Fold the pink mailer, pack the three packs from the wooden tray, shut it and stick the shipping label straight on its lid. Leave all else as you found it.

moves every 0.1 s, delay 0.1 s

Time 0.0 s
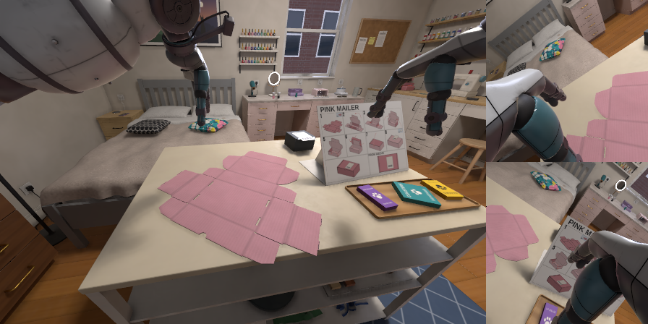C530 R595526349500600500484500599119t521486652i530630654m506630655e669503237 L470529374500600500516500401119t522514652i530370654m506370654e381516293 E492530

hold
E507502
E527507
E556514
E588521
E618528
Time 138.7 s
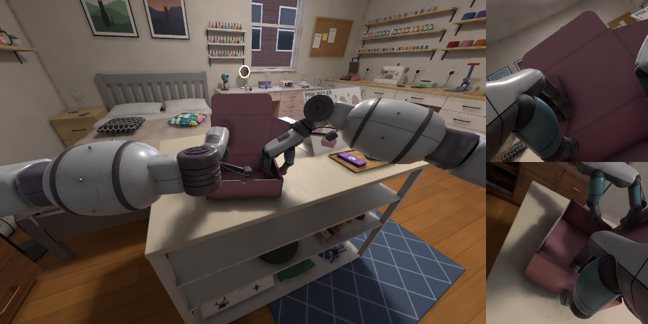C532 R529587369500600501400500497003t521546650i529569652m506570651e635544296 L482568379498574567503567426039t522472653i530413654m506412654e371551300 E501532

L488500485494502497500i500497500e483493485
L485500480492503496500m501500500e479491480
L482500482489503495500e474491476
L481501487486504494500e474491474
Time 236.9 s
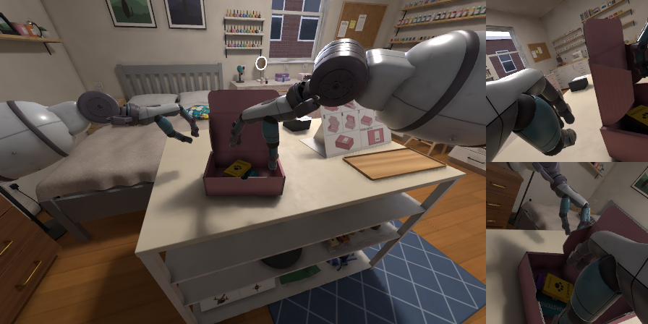C534 R507557348487598512423483561112t521492653i530624654m505624655e641522284 L453562386551584520445550433010t522457652i530428654m506427654e343550270 E504534

L493507504510508510500
L497503502507505506500
hold
hold
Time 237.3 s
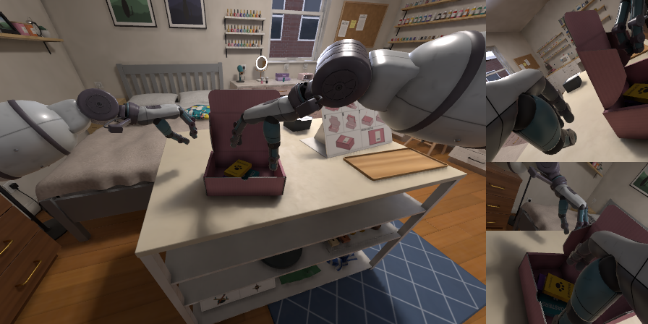C534 R507557347486598511423482562112t521492653i530624654m505624655e642522283 L450564388541587529430550449013t521458653i530425655m506425655e344551270 E504534

hold
R499493501502504501500t501501500i500498500m500499500 L505505501500503499500
R499485501503508502500t501505500i500494500m500495500 L511510502501507498500
R499481501504510503500t500508500i500491500m500492500 L514513503501508498500
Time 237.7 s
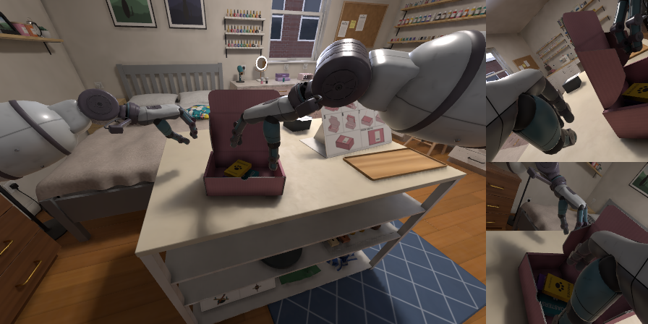C534 R507556348486598512425481563111t521492653i530624654m505624655e642522283 L450565388541586529430551450013t521458653i530425655m506425655e344552271 E504534

R498482501504510503500t500510500i500490500m500490500 L514512504501508498500
R498482500505510503500t500510500i500490500m500489500 L514511503501508498500
R498482500505510503500t500511500i500489500m500489500e498489499 L514512503501509498500e511512513
R498482500504510503500t500510500i500489500m500489500 L514512503501509498500e511512513
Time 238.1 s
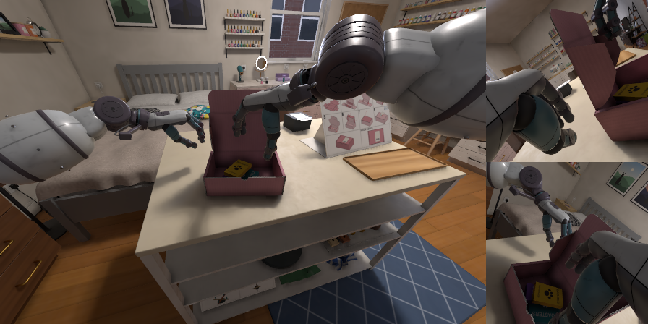C534 R507548348484597520436474572089t521503654i530612655m506613655e642519283 L457570389547585525426553460013t521458653i530425655m506425655e348558276 E504534

R498482501504510502500t500510500i500489500m500489500 L514512503501508498500
R498483501504510502500t500509500i500489500m500489500 L515513504501508497500
R498482501505510503500t500509500i500489500m500489500 L514512504501508497500
R498483500505510503500t500509500i500489500m500489500 L514512503501508498500
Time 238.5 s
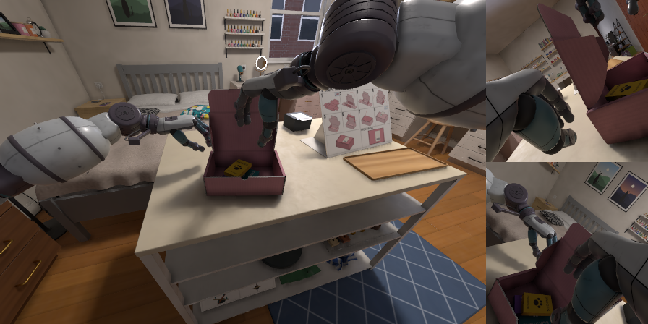C534 R506540349484595527447468578066t521514654i529600655m506601655e640514283 L462574390552583521423556469013t521458653i530425655m506425655e353563282 E504534

R498482500504510503500t500509500i500495500m500494500 L514511503500508498500
R498482500504510502500t500510500i500495500m500494500e492488505 L515507502497507499500
R498482502504510502500t500502499m500498499e491484504 L516503501495506499500
R495482508504509502500t501512497i500488498m500493498 L517501500494505500500
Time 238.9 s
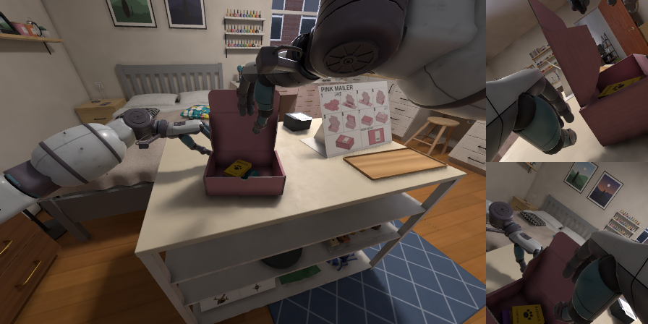C534 R505532349484592536462460584042t521526654i529589655m506589655e637511285 L469579391557581513422559478013t521458653i530425655m506425655e360569288 E504534

R492480515505509501500t500501500i500498500m500498500 L516502500493505500500
R490479520505509501500t500503500i500498500m500499500 L516501501493505499500e515498516
R489479521504509501500t501511498i500495499m500496499 L516501501493505499500
R489478521504510500500t500499500i500503500m500501500 L517500500493505500500
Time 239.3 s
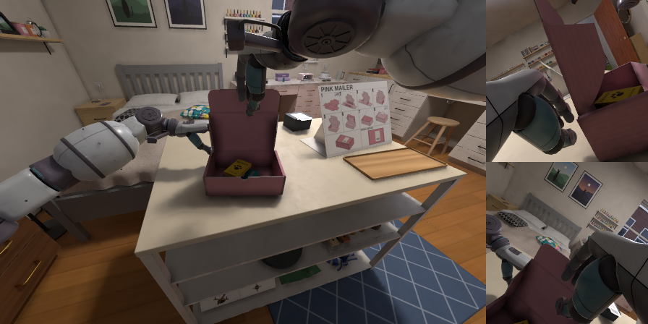C534 R502523355487589544474454585032t522531653i529583654m506585654e630505289 L476579391559581501421558479013t521458653i530425655m506425655e366569294 E504534

R490479520505510500500 L517501500493505500500
R490479521505509501500t499493502e475484512 L516501499495504499500
R491482522505509501500e476483510 L516501498496503499500
R493489523503510500500 L516500496498502500500
